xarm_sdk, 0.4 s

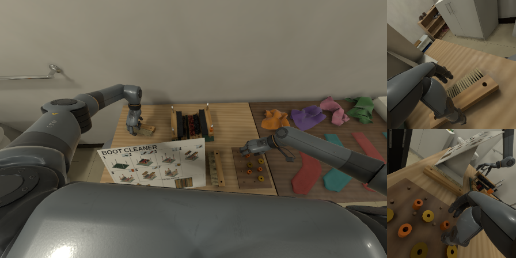R 377 -286 52, 1 0 -100, -1 100 0, 49, tips 16 14 124, 27 80 124, 6 80 124, -13 40 67. L 514 380 48, 10 -2 -99, 97 -21 10, 86, tips 17 5 124, 28 -98 125, 6 -98 125, -13 -40 67. Base. Head 4 60. Camera 117 5 742, 50 3 -87, 7 -100 0
right.set_servo_cartesian([377.0, -286.0, 51.6, -179.9, 0.3, -179.4])
right.set_gripper_position(436)
right.move_thumb(16.3, 14.1, 123.8)
right.move_index(26.6, 79.9, 124.3)
right.move_middle(5.6, 79.9, 124.2)
right.move_ring(-13.1, 40.2, 66.7)
left.set_servo_cartesian([513.6, 380.3, 48.5, 174.2, 0.2, 77.7])
left.set_gripper_position(764)
left.move_thumb(16.5, 4.8, 123.6)
left.move_index(28.2, -97.6, 124.8)
left.move_middle(5.6, -98.5, 124.8)
left.move_ring(-13.1, -40.4, 66.8)
base.move(0.0, 0.0, 0.0)
head.move(4.0, 60.0)

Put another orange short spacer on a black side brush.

right.set_servo_cartesian([378.2, -286.3, 38.6, -179.8, 0.4, -179.4])
right.set_gripper_position(335)
right.move_thumb(16.3, 22.1, 123.8)
right.move_index(25.6, 71.9, 125.3)
right.move_middle(5.6, 71.9, 125.2)
right.move_ring(-13.1, 40.2, 66.8)
left.set_servo_cartesian([513.4, 380.1, 48.5, 174.2, 0.2, 77.7])
left.set_gripper_position(769)
left.move_thumb(16.4, 4.9, 123.6)
left.move_index(28.1, -97.7, 124.8)
left.move_middle(5.6, -98.7, 124.7)
left.move_ring(-13.2, -40.4, 66.2)
